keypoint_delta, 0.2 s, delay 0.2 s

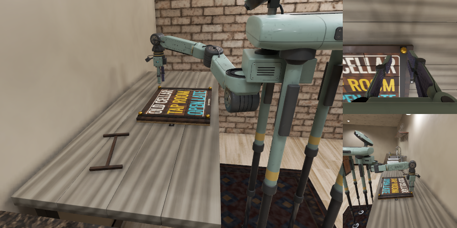R -86 391 1353, 0 100 0, 19 0 98, 40. Base. Camera 479, -2 42 91, 100 4 0

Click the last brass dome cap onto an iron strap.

R523443465500500499500501499 B500500500
